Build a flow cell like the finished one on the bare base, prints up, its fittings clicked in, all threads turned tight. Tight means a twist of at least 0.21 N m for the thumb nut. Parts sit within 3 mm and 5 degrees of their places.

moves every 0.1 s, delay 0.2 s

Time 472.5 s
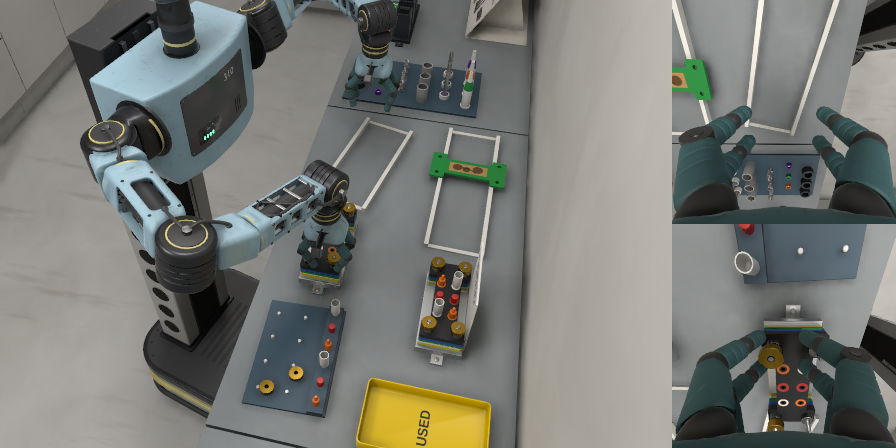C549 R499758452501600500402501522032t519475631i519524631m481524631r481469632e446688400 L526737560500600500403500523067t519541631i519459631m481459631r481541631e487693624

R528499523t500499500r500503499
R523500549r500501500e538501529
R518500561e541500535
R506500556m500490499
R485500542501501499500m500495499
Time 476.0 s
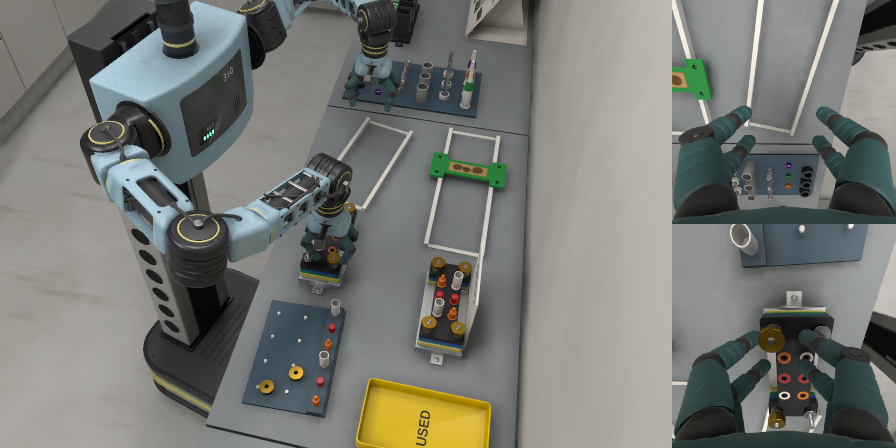C549 R500758457500600500403500523037t518470632i519523631m481523631r481477631e450688403 L526737560500600500403500523067t519541631i519459631m481459631r481541631e487693624

R524500488t500501500r500509499
R527499522r500503500
R522500548
R517499561m500499500e540503535
R506499556m500490499e531501529
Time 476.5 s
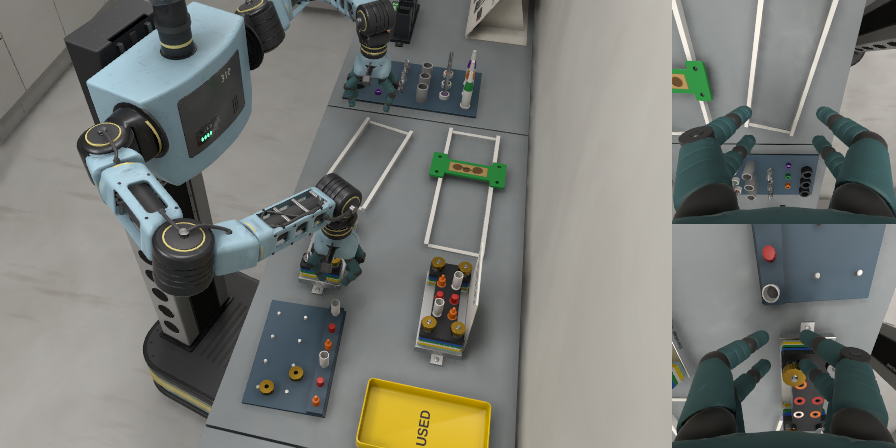C549 R505759448499600500403499523030t518477631i519524631m481530632r481477631e446688400 L526736559500600500403500523067t519541631i519459631m481459631r481541631e487693624

R486499542m500495499e514497513
R473501512i500491498m500498500
R470500478i500496499
R475499451i500499500
R480500437
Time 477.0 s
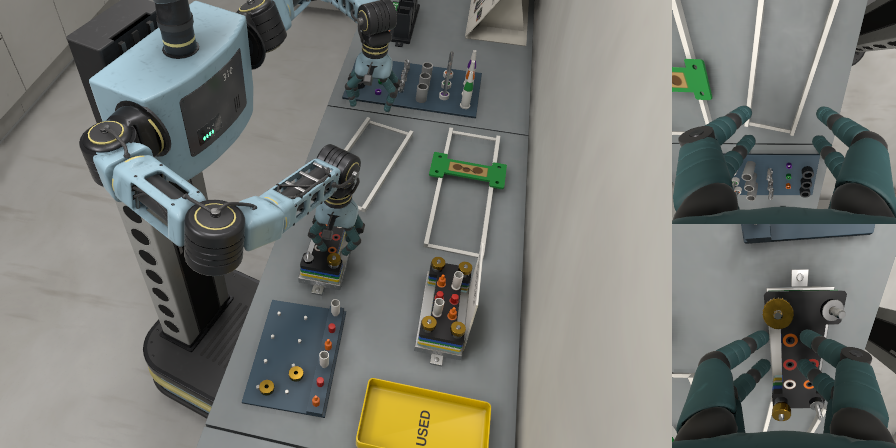C549 R503759465500600499403500523030t518477631i519524631m481523631r481476631e455688409 L526737560500600500403500523067t519541631i519459631m481459631r481541631e487693624

R490501442t501509499
R511500458
R524500489t500501500r500509498
R528500522r500503499e532500522
R523500548t500499500e538499529
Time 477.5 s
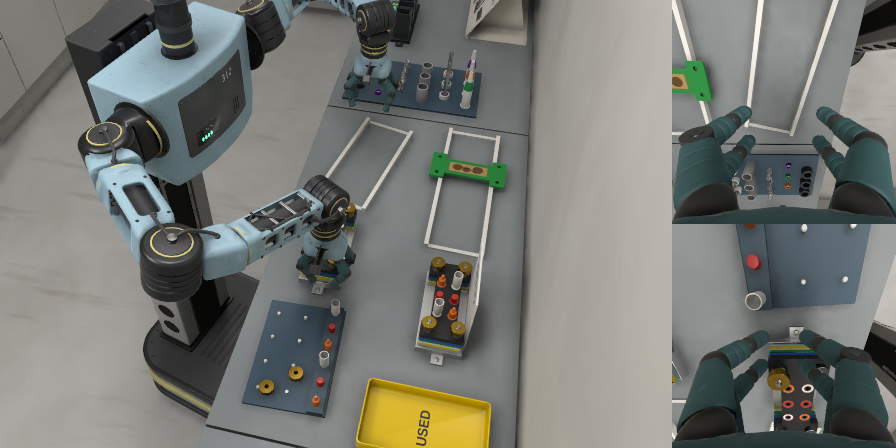C549 R500759445500600501403500523030t518477631i519524631m481523631r481475632e441688398 L525736559500600500403500523067t519541631i519459631m481459631r481541631e487693624

R517499561
R505499556m500490498
R485499542m500495499
R473500512i500491498m500499499
R471500478i500497499
